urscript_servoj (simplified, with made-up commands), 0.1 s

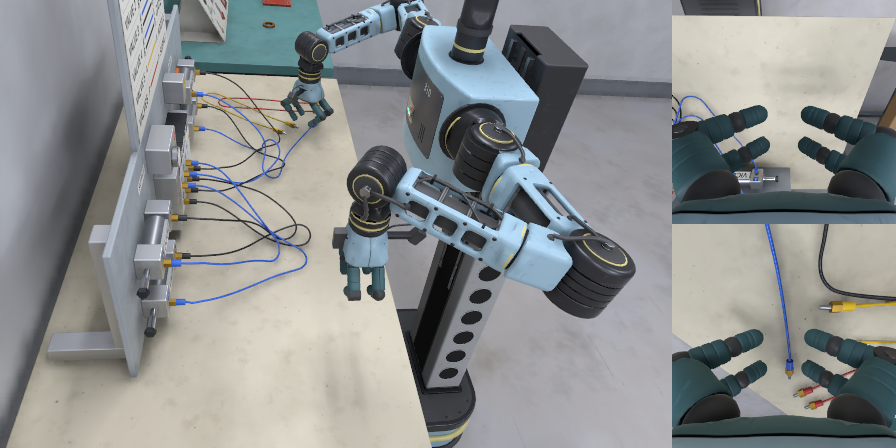R joints 102 105 -120 132 76 -79 67, 301 -383 45, 0 0 -100, 80 -60 0, 35, tips 19 -26 110, 19 26 110, -19 26 110, -19 -25 110. L joints 94 105 -81 136 99 -100 -58, 295 373 192, 0 0 -100, 1 100 0, 28, tips 19 22 109, 19 -22 109, -19 -22 109, -19 22 109. Torso joints 686. Base. Camera 475 963 842, -17 -74 -65, -99 13 11
right: servoj([1.7848, 1.8249, -2.0892, 2.3063, 1.3218, -1.3784, 1.1685])
right: rq_move(174)
right: set_thumb([0.019, -0.026, 0.110])
right: set_index([0.019, 0.026, 0.110])
right: set_middle([-0.019, 0.026, 0.110])
right: set_ring([-0.019, -0.025, 0.110])
left: servoj([1.6431, 1.8303, -1.4091, 2.3814, 1.7265, -1.7449, -1.0195])
left: rq_move(191)
left: set_thumb([0.019, 0.022, 0.109])
left: set_index([0.019, -0.022, 0.109])
left: set_middle([-0.019, -0.022, 0.109])
left: set_ring([-0.019, 0.022, 0.109])
set_torso([0.686])
set_base([0.000, 0.000, 0.0000])

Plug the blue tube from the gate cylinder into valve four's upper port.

right: servoj([1.7859, 1.8224, -2.0883, 2.3045, 1.3237, -1.3792, 1.1686])
right: set_ring([-0.019, -0.027, 0.110])
